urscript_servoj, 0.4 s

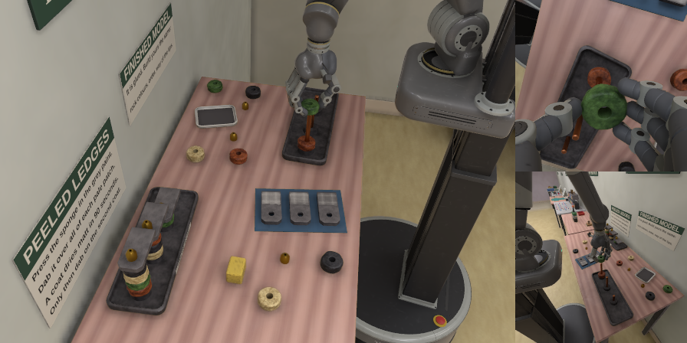R joints -26 15 -10 139 -1 30 -26, 390 102 199, 0 1 -100, 87 48 1, 50, tips 0 -34 175, 30 27 177, 0 39 178, -30 27 177. Torso joints 912. Base. Camera 183 1253 1027, 22 -69 -69, -95 -32 2
servoj([-0.4579, 0.2645, -0.1737, 2.4286, -0.0113, 0.5232, -0.4588])
rq_move(172)
set_thumb([0.000, -0.034, 0.175])
set_index([0.030, 0.027, 0.177])
set_middle([0.000, 0.039, 0.178])
set_ring([-0.030, 0.027, 0.177])
set_torso([0.912])
set_base([0.000, 0.000, 0.0000])

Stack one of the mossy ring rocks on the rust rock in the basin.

servoj([-0.4377, 0.2857, -0.1763, 2.4368, -0.0037, 0.4966, -0.4748])
rq_move(197)
set_thumb([0.000, -0.024, 0.173])
set_index([0.030, 0.028, 0.176])
set_middle([0.000, 0.026, 0.176])
set_ring([-0.030, 0.028, 0.176])
set_base([0.000, 0.000, 0.0004])
